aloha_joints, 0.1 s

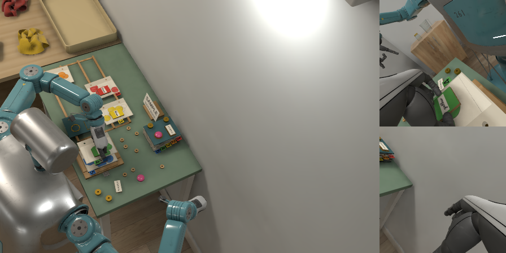R joints 120 93 -88 125 -103 75 -142, 468 -413 175, 0 0 -100, 100 -9 0, 72, tips 15 -12 123, 16 106 124, 6 44 74. L joints 97 42 -82 119 106 -64 -33, 401 62 87, -2 1 -100, 27 96 0, 23, tips 17 -20 107, 17 -72 107, 6 -44 63. Torso joints 173. Base. Camera -115 -720 1665, 47 33 -82, 70 -70 12
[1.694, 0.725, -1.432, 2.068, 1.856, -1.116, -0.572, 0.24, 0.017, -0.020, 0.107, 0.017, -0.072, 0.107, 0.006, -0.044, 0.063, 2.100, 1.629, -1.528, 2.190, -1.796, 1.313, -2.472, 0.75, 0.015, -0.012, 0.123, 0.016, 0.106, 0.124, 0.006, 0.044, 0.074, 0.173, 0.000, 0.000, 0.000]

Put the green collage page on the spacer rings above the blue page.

[1.678, 0.731, -1.434, 2.064, 1.854, -1.109, -0.587, 0.08, 0.017, -0.032, 0.103, 0.019, -0.062, 0.103, 0.006, -0.044, 0.063, 2.100, 1.629, -1.528, 2.190, -1.796, 1.314, -2.472, 0.74, 0.015, -0.012, 0.123, 0.016, 0.106, 0.124, 0.006, 0.044, 0.074, 0.173, 0.000, 0.000, 0.000]
